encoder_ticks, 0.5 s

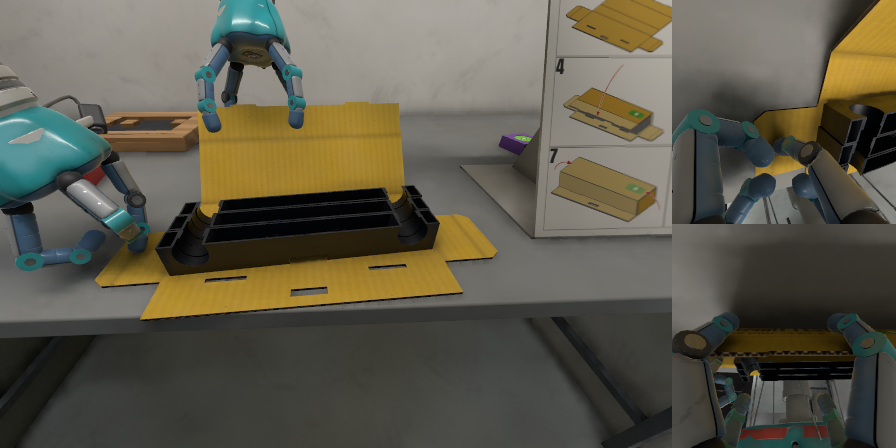R joints 89 23 -74 53 -70 99 18, 495 -65 92, -40 9 -91, -80 -53 29, 105, tips 0 -59 123, 58 0 123, 0 59 123, -59 0 123. L joints 70 45 -72 104 -91 68 13, 417 81 14, -9 -34 -94, 56 -79 24, 2, tips 0 -4 120, 19 0 91, 0 -20 91, -19 0 91. Torso joints 379. Base. Head -21 36. Camera 158 -32 185, 75 -29 -59, -36 -93 0
3061,2306,1203,2654,1257,3174,2255,105,0,-59,123,58,0,123,0,59,123,-59,0,123,2849,2557,1230,3230,1016,2818,2196,2,0,-4,120,19,0,91,0,-20,91,-19,0,91,379,0,0,2048,1808,2463

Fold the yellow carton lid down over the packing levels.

3097,2417,1217,3032,1237,3091,2530,104,0,-58,123,58,0,123,0,59,123,-59,0,123,2843,2556,1224,3224,1009,2816,2192,11,0,5,125,19,0,91,0,-20,91,-20,0,91,379,0,0,2048,1808,2463
